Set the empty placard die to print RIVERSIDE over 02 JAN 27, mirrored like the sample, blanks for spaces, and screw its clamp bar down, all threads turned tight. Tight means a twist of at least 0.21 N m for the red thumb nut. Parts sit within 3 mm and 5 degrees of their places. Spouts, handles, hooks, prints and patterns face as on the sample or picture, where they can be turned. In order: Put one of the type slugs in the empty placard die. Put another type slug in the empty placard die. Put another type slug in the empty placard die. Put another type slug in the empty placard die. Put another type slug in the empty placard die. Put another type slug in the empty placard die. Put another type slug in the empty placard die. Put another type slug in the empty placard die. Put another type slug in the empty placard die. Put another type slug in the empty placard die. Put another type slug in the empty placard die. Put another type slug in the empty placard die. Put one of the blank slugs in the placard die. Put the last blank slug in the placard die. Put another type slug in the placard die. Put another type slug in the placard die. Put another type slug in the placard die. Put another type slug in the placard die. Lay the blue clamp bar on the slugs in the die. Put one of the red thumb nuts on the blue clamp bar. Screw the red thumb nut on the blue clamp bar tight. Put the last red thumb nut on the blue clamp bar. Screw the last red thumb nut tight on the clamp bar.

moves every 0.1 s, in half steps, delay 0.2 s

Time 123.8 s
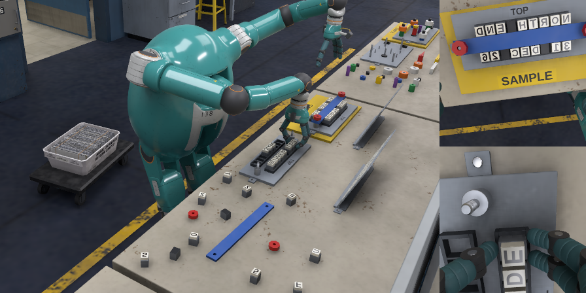C530 R580724655501600499585499447028t500477646i512522647m488522647e521663609 L619672736500600500433500425126t500575645i512426647m488426647e578646790

Ri500501500
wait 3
R500488500
R500470500
R492454487t500499500i500501500m500502500
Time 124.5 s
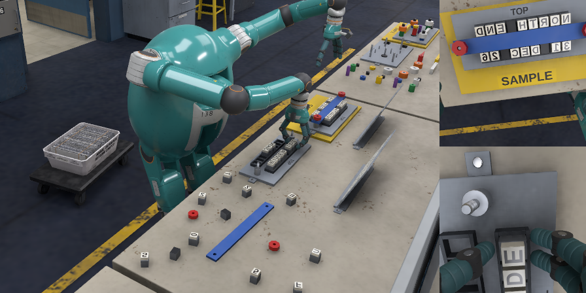C530 R580723655501600499585499447033t500474646i512524647m488524647e520663609 L619672736500600500433500425126t500575645i512426647m488426647e578646790

R481448466500496500500e486468462
R465454441500484502500m500501500e470470436
R449472417500468502500
R438490400502452502500
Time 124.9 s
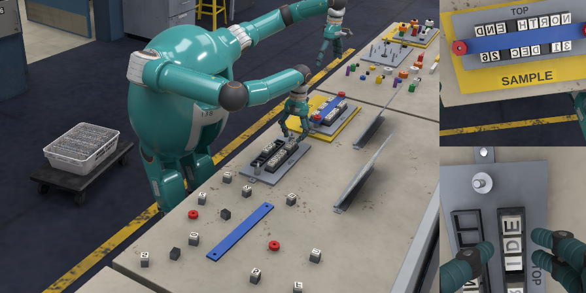C530 R577713650501600499586498450035t500474646i512525647m488526647e519659605 L619672736500600500433500425126t500575645i512426647m488426647e578646790

R436496394500440502500
R436500394500436502500
R436500396500434502500
R436500394500432502500
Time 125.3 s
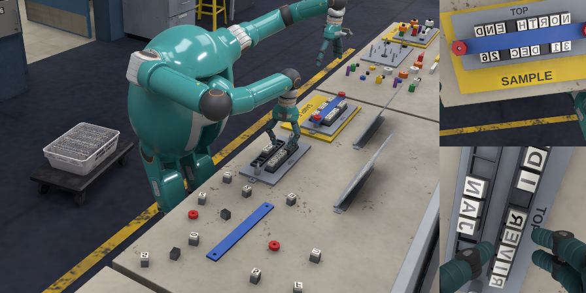C530 R564711629501600500599499485035t500473646i512525647m488526647e506657586 L619672736500600500433500425126t500575645i512426647m488426647e578646790

R436500394500432502500e410490439
R436502396500432502500
R434502395500432502500
R436508398500440502500
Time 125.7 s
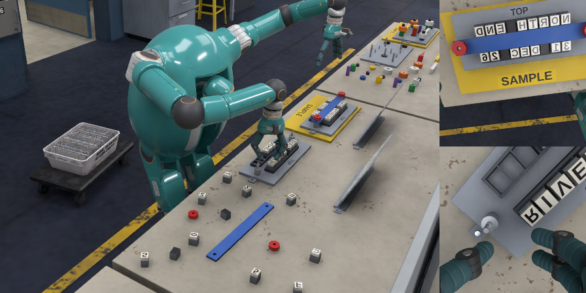C530 R550711606501600500594499534035t500473646i512525647m488526647e487657570 L619672736500600500433500425126t500575645i512426647m488426647e578646790

R443516405498452502500
R457528428498466502500
R473536457498482502500
R487530482
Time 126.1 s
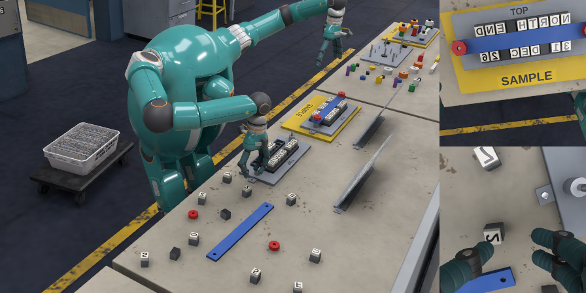C530 R537713585500600500573500568035t500473646i512525647m488526647e468656562 L619672736500600500433500425126t500575645i512426647m488426647e578646790

R497516492
R500504498500500500500
hold
hold
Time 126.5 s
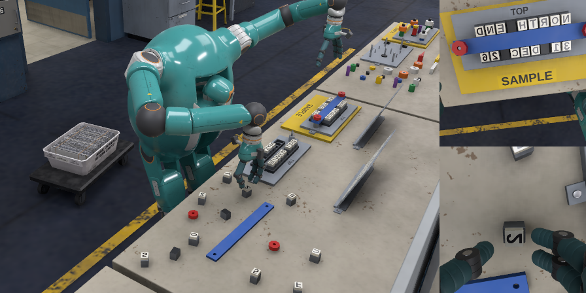C530 R535718581500600500569501572035t500473646i512525647m488526647e463659561 L619672736500600500433500425126t500575645i512426647m488426647e578646790

R500514502500504500500
R501530504500506500500
R501538504
R502534502500502498500
R500520502
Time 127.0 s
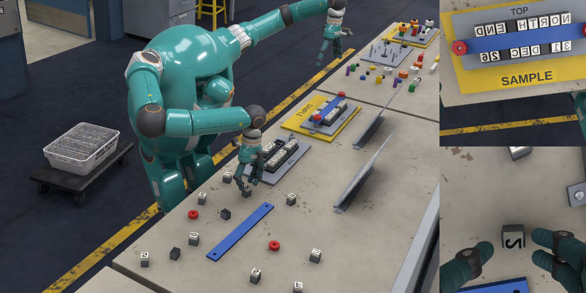C530 R535722581499600500571500571035t500473646i512525647m488526647e463661561 L619672736500600500433500425126t500575645i512426647m488426647e578646790

hold
R500500500
hold
Rt500505500i500495500m500495500
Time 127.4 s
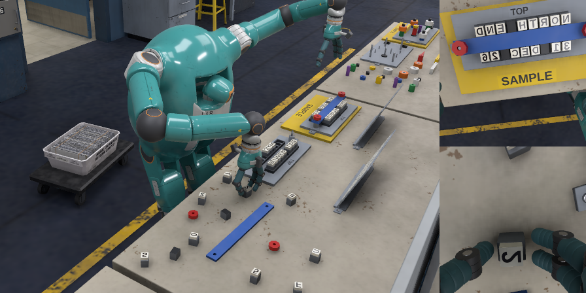C530 R535726581500600500572500570035t500473646i512525647m488526647e463663561 L619672736500600500433500425126t500575645i512426647m488426647e578646790

R502500498i500494500m500494500
Rt500505500i500494500m500494500
Rt500505500i500494500m500494500
Rt500505500i500494500m500494500
Rt500502499i500498499m500498499
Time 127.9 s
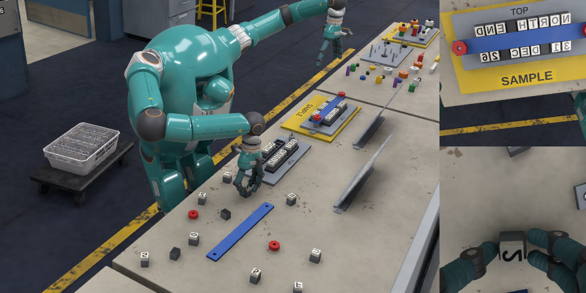C530 R535726581500600500572500570025t500478646i512520647m488521647e463663561 L619672736500600500433500425126t500575645i512426647m488426647e578646790

R500496500t500505498i500496498m500496498
R500480500t500509496i500494497m500494497
R500460500t500511496i500493497m500493497e502472498
R503442508500496500500m500493498
R505434519500488500500i500493498
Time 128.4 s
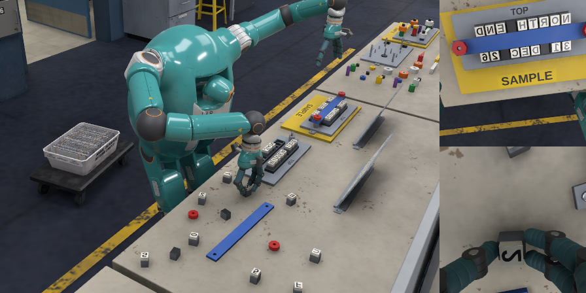C530 R535725581500600500572500570022t500479646i512518647m488518647e463662561 L619672736500600500433500425126t500575645i512426647m488426647e578646790

R510442537500468500500
R514456553500444502500
R517474562500428502500
R517486562502422500500
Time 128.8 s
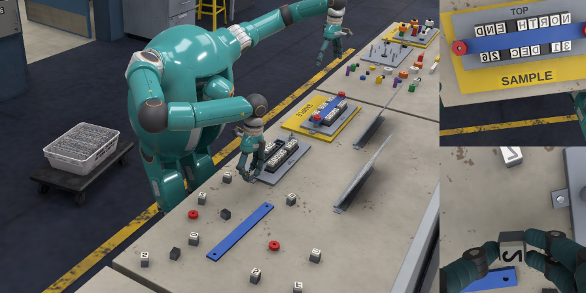C530 R536712585501600500563500578021t500480645i512518646m488518647e465655561 L619672736500600500433500425126t500575645i512426647m488426647e578646790

R517494562502420500500
R517498562502418500500
R517500562502418500500
R517500562502420500500e543498520
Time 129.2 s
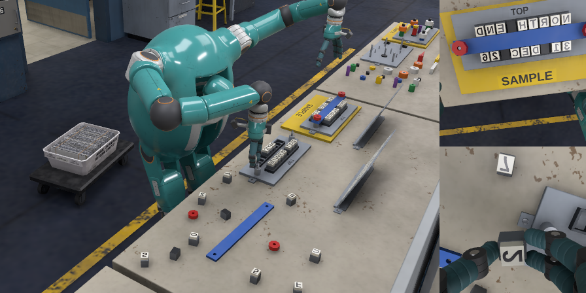C530 R540708599500600500511500599021t500480645i512518647m488519647e473655564 L619672736500600500433500425126t500575645i512426647m488426647e578646790

R517500562502420500500e546496521
R517502562502420500500
R518510564500422500500
R520514564500430500500
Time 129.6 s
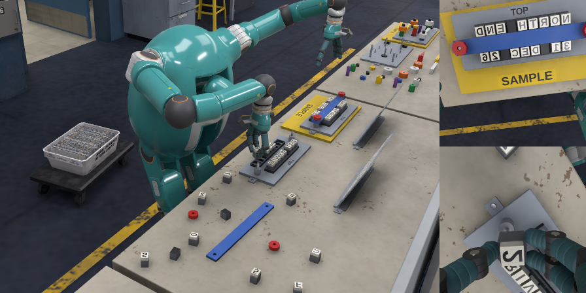C530 R544708612500600501452499588021t500480645i512518647m488519647e483655568 L619672736500600500433500425126t500575645i512426647m488426647e578646790

R516522550502454500500
R509526533502478500500
R502520516
hold
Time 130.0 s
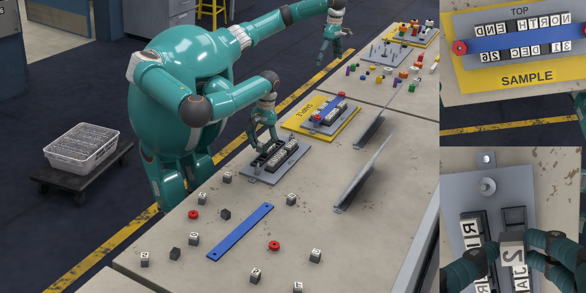C530 R547711625499600501416499555021t500480645i512518647m488519647e493657574 L619672736500600500433500425126t500575645i512426647m488426647e578646790

hold
hold
R500502500500500498500
R498504500500502498500
R498504500500502498500
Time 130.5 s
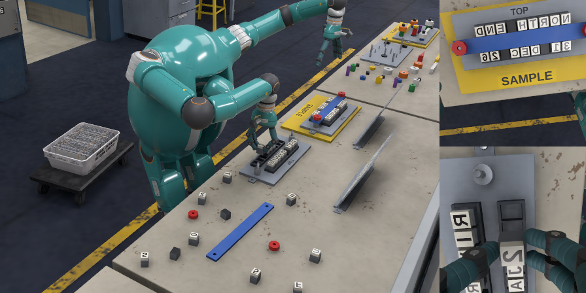C530 R548714627499600501415499552021t500480645i512518647m488519647e494659575 L619672736500600500433500425126t500575645i512426647m488426647e578646790

R500506500
R500512500
R500516500
R500520500
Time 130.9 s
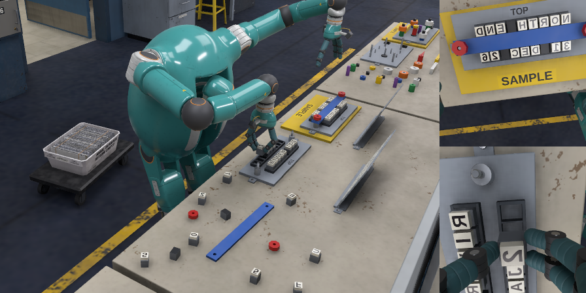C530 R547715627501600501415500553021t500480645i512518647m488519647e493660574 L619672736500600500433500425126t500575645i512426647m488426647e578646790

R500520500
R500514500
hold
hold
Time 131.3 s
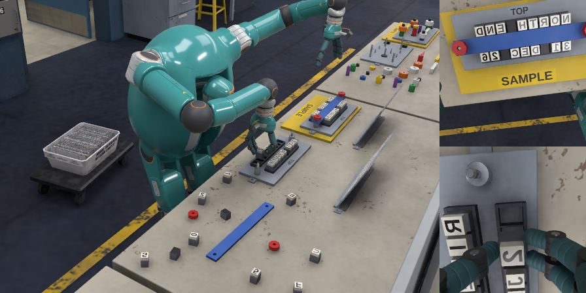C530 R547719627501600501415500553021t500480645i512518647m488519647e493662574 L619672736500600500433500425126t500575645i512426647m488426647e578646790

hold
R500502500
R500506500
R500508500
R500508500
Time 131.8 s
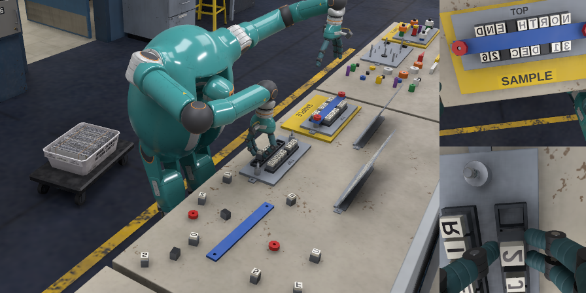C530 R547720627501600501415500553021t500480645i512518647m488519647e493662574 L619672736500600500433500425126t500575645i512426647m488426647e578646790

R500508500
R500510500
R500510500
R500510500
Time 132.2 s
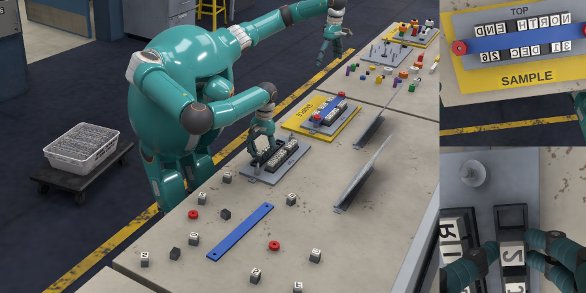C530 R547722627501600501415500553021t500480645i512518647m488519647e493664575 L619672736500600500433500425126t500575645i512426647m488426647e578646790

R500508500
R500506500
R500504500
hold
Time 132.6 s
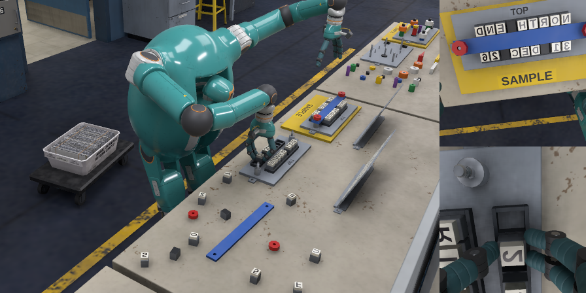C530 R547724628501600501415500553021t500480645i512518647m488519647e493665575 L619672736500600500433500425126t500575645i512426647m488426647e578646790

hold
Rt500504499i500496499m500496499
Rt500499500i500499500m500499500
Rt500498500i500502500m500502500
Rt500498500i500503500m500503500
Rt500497500i500504500m500504500
Rt500497500i500504500m500504500
hold
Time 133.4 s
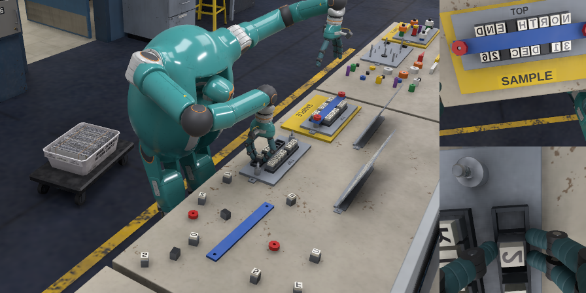C530 R547724627501600501415500553025t500478645i512520647m488520647e493665575 L619672736500600500433500425126t500575645i512426647m488426647e578646790

hold
hold
hold
R500490500
R500472500
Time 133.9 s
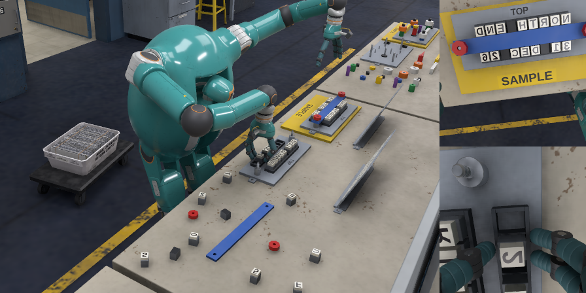C530 R547724627501600501415500553032t500475645i512524647m488524647e493665575 L619672736500600500433500425126t500575645i512426647m488426647e578646790

R496454488t500498500i500502500m500501500
R489444469
R477452443500502500500i500501500
R465468414500506500500
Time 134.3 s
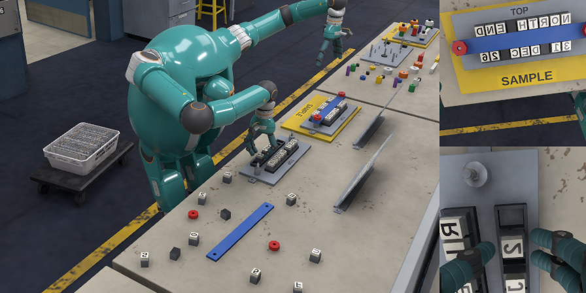C530 R547719627501600501415500553033t500475645i512525647m488524647e493662574 L619672736500600500433500425126t500575645i512426647m488426647e578646790

R458484397500508502500
R455494391500510502500e411484461
R457500391498512500500
R457502389498512500500
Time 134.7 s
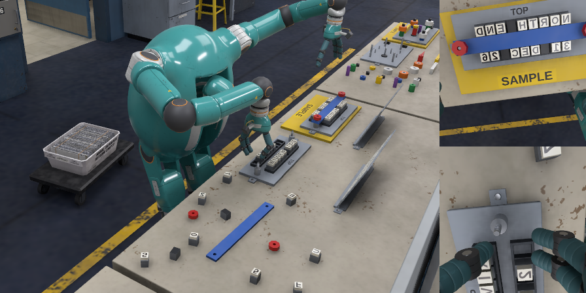C530 R541711610501600501417500556035t500473645i512526647m488525647e479657566 L619672736500600500433500425126t500575645i512426647m488426647e578646790

R457502391498512502500
R455500391498512502500
R455500391498510500500
R457502389500510500500
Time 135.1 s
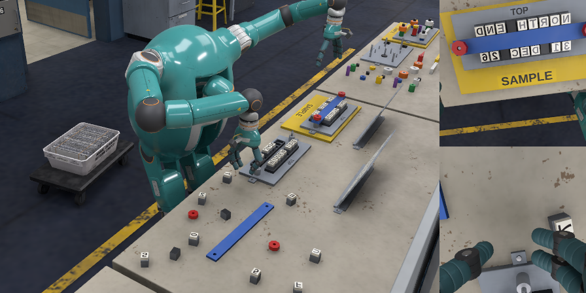C530 R531711586500600501423500563035t500473645i512526647m488525647e460655560 L619672736500600500433500425126t500575645i512426647m488426647e578646790

R460508395500510500500
R463520404498508500500e460496500
R471530426498506500500
R481534456
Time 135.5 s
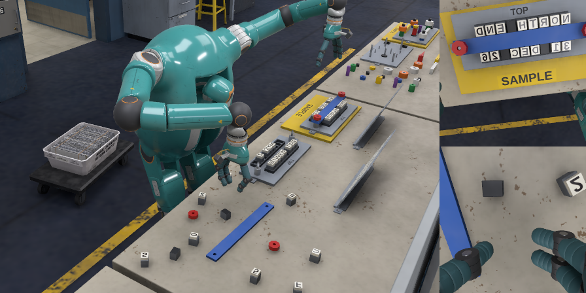C530 R522712562500600501428500569035t500473645i512526647m488525647e447654559 L619672736500600500433500425126t500575645i512426647m488426647e578646790

R491530483
hold
R502502500
hold
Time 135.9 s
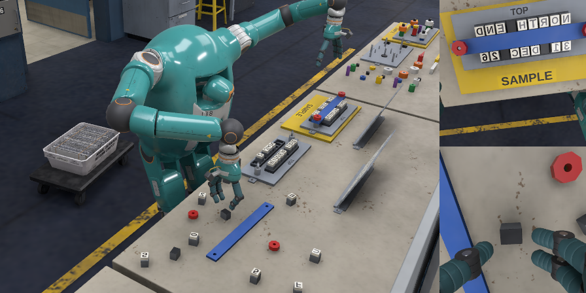C530 R517718551500600500430500571035t500473645i512526647m488525647e443655559 L619672736500600500433500425126t500575645i512426647m488426647e578646790

hold
R500516502
R503530504
R502538502
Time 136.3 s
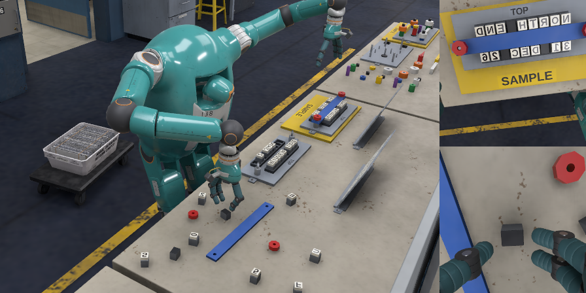C530 R518719551500600500430500571035t500473645i512526647m488525647e443655559 L619672736500600500433500425126t500575645i512426647m488426647e578646790

R502534500
R500522500
hold
hold
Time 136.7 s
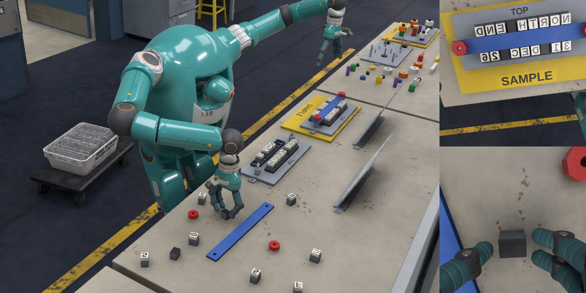C530 R518726552500600500430500571035t500473645i512526647m488525647e444659559 L619672736500600500433500425126t500575645i512426647m488426647e578646790

hold
Rt500505500i500495500m500494500
hold
Rt500505500i500495500m500494500
Rt500505500i500495500m500494500
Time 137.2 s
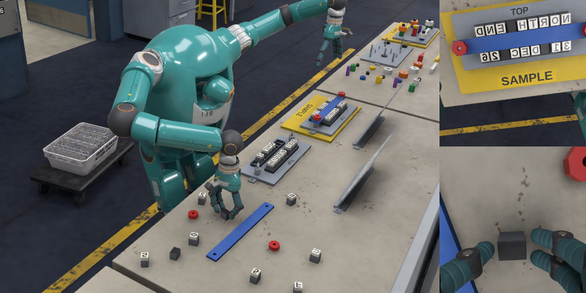C530 R518727552500600500430500571031t500475645i512523647m488523647e444659559 L619672736500600500433500425126t500575645i512426647m488426647e578646790

Rt500505500i500495500m500494500
Rt500499500i500494500m500499500
Rt500503499i500498499m500497499
Rt500507497i500496498m500494497
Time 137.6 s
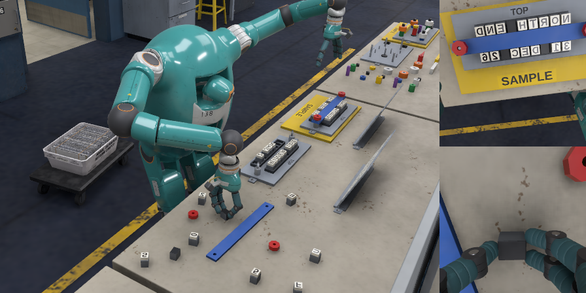C530 R518726552500600500430500571023t500479646i512519647m488518648e444659559 L619672736500600500433500425126t500575645i512426647m488426647e578646790

Rt500512496i500495497m500492497
hold
R500496500t500510497i500494498
R500480500
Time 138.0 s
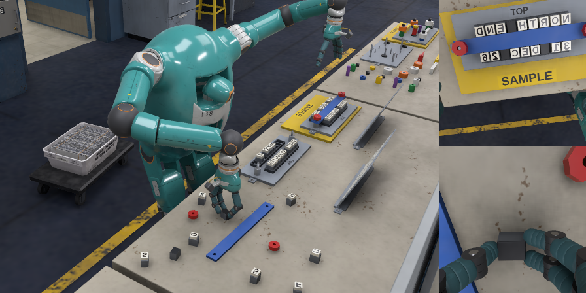C530 R518726552500600500430500571021t500479645i512518646m488517647e444659559 L619672736500600500433500425126t500575645i512426647m488426647e578646790

R502460502
R506438511
R510426527
R522436555500496502500e522470501
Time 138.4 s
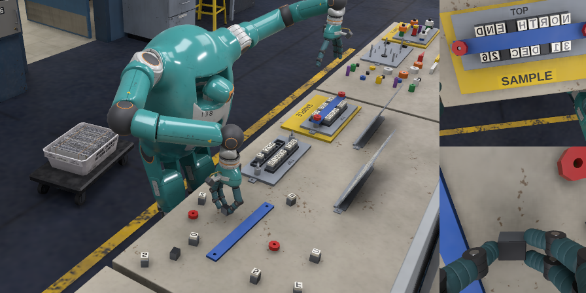C530 R518721552500600500430500571021t500480645i512518646m488518647e444657559 L619672736500600500433500425126t500575645i512426647m488426647e578646790

R535456584500492502500e538480500
R542478603500490500500e549494501
R545494609500488500500
R545498611500488500500
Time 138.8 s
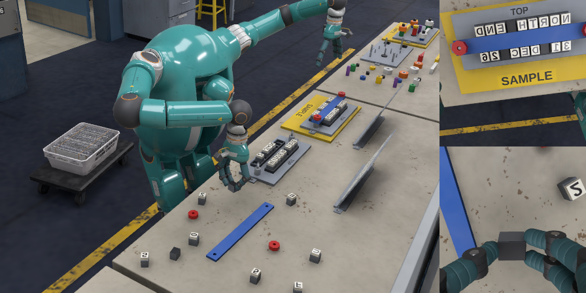C530 R524708566500600500427500568021t500480645i512518646m488518647e448652559 L619672736500600500433500425126t500575645i512426647m488426647e578646790

R545500613502488500500
R545500611502486500500
R545500611502486500500
R545500611500486500500e590502531
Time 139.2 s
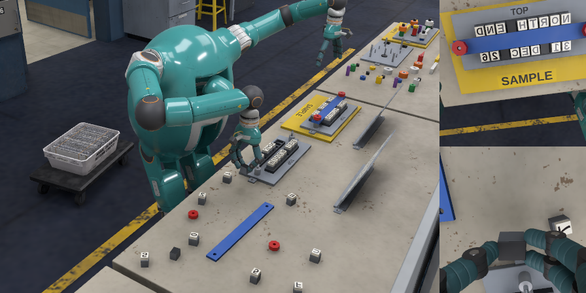C530 R533708590500600500421500561021t500480645i512518646m488518647e462653560 L619672736500600500433500425126t500575645i512426647m488426647e578646790

R545500611500488500500e591500539
R545502613502488500500e590504547
R542510607502488500500e584508550
R536526590
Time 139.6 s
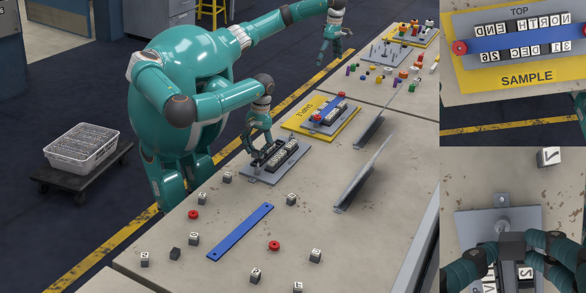C530 R543708614500600500415500553021t500480645i512518646m488518647e482655567 L619672736500600500433500425126t500575645i512426647m488426647e578646790

R526542567500496500500
R516544536
R504542512
R500526500502500498500
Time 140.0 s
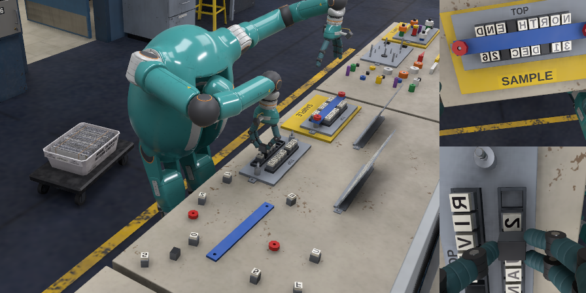C530 R550715632499600500412499548021t500480645i512518646m488518647e498658578 L619672736500600500433500425126t500575645i512426647m488426647e578646790

hold
hold
hold
hold
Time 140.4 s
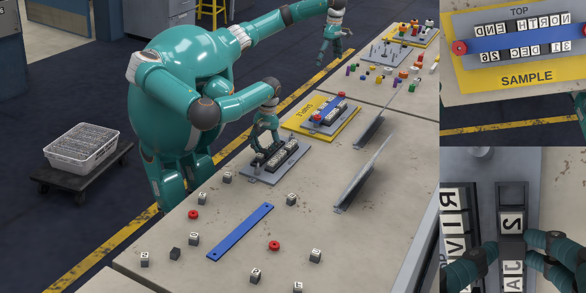C530 R550719632500600500412500548021t500480645i512518646m488518647e498661578 L619672736500600500433500425126t500575645i512426647m488426647e578646790

R498504500
R498508500
R500510500
R500508500
R500510500
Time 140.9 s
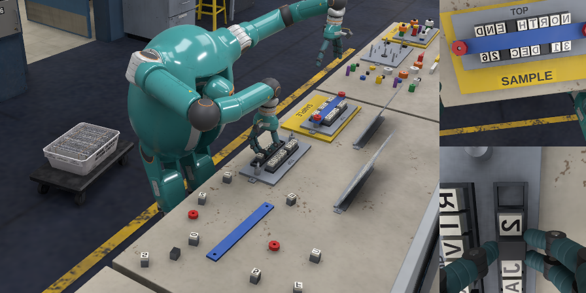C530 R550720633500600500412500548021t500480645i512518646m488518647e498662578 L619672736500600500433500425126t500575645i512426647m488426647e578646790

R500510500
R500510500
R500508500
R500508500
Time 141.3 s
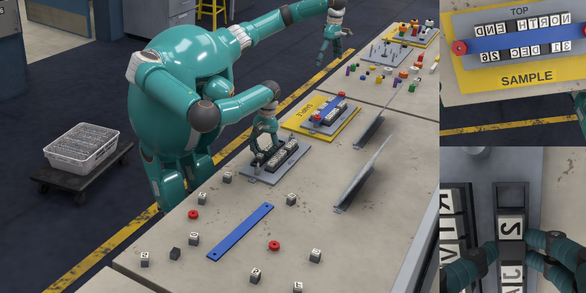C530 R550722632500600500412500548021t500480645i512518646m488518647e498663578 L619672736500600500433500425126t500575645i512426647m488426647e578646790

R500506500
hold
hold
Rt500505499i500497500m500496499
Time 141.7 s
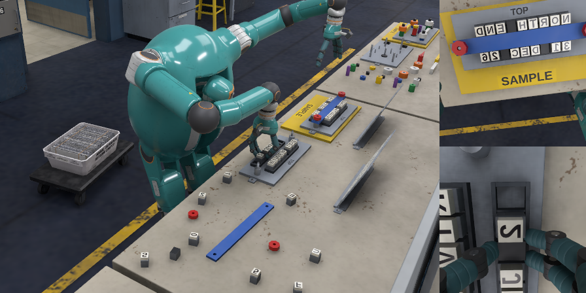C530 R550724632500600500412500548021t500480645i512518646m488518647e498664579 L619672736500600500433500425126t500575645i512426647m488426647e578646790

Rt500501500i500499500m500499500
Rt500499500i500501500m500501500
Rt500497500i500503500m500503500
Rt500496500i500504500m500504500
Ri500504500m500504500
Rm500504500
hold
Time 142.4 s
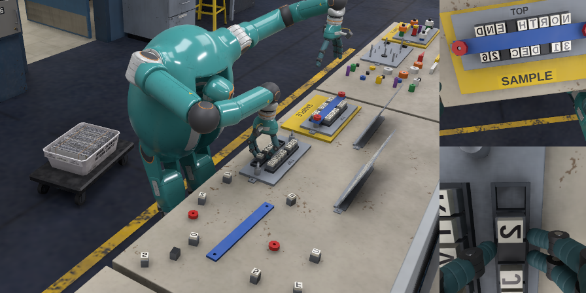C530 R550724632500600500412500548029t500476646i512522647m488521647e498664579 L619672736500600500433500425126t500575645i512426647m488426647e578646790

Ri500501500
hold
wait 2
R500488500
R500470500
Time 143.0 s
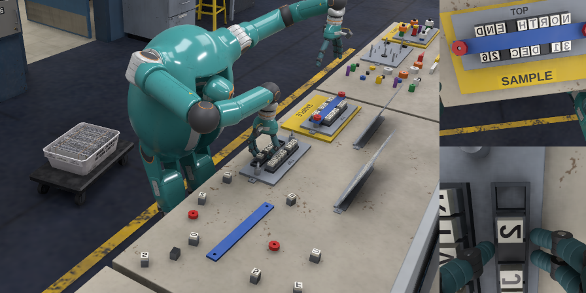C530 R550724632500600500412500548033t500475646i512524647m488524647e498664579 L619672736500600500433500425126t500575645i512426647m488426647e578646790

R494452487t500499500i500501500m500501500
R482444462500502500500
R466452434500508500500i500501500
R452472410500514500500i500501500
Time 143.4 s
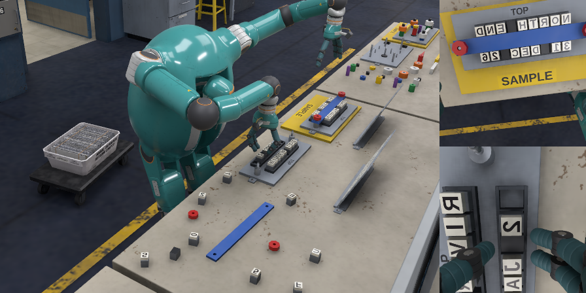C530 R549716630500600500413500548034t500474646i512525647m488525647e497661578 L619672736500600500433500425126t500575645i512426647m488426647e578646790

R444488395500524502500
R441496390500534502500
R443500389500540500500
R441502390498542500500e396484469
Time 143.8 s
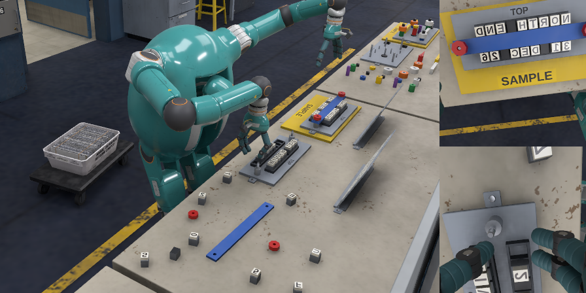C530 R539711611500600500420500560035t500474646i512525647m488525647e481657567 L619672736500600500433500425126t500575645i512426647m488426647e578646790

R441500392498544500500e402480478
R441500392500544502500
R443500391500544502500
R443500389498544500500
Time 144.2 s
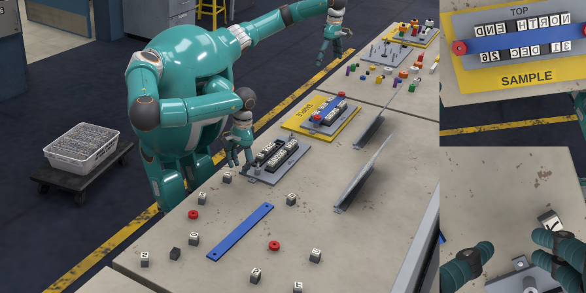C530 R526711587500600500444500583035t500474646i512526647m488525647e458654560 L619672736500600500433500425126t500575645i512426647m488426647e578646790

R443500391498544500500
R441500392500544500500
R441500390500544500500
R443502389498544500500e456484507
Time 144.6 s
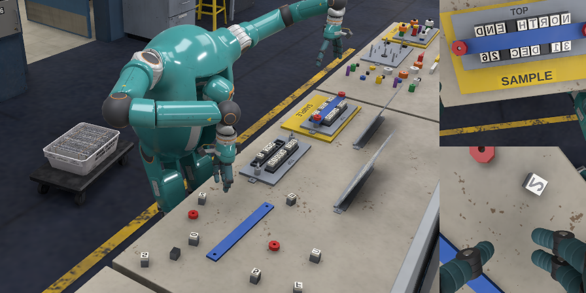C530 R514711563500600500474500596035t500474646i512526647m488525647e440651559 L619672736500600500433500425126t500575645i512426647m488426647e578646790

R443500391498544500500
R443500391498544502500
R443500389498542500500
R441502392498538500500
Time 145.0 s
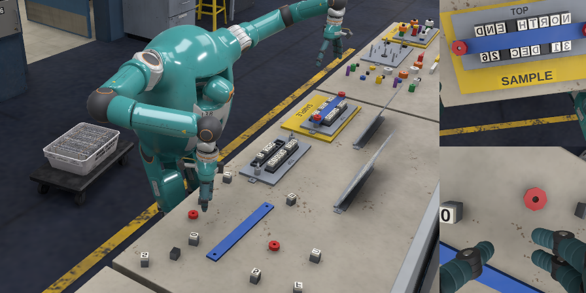C530 R501711539500600500507500600035t500474646i512526647m488525647e430649560 L619672736500600500433500425126t500575645i512426647m488426647e578646790

R444506395498530500500
R447518401500522500500
R458528423500514500500
R477536455
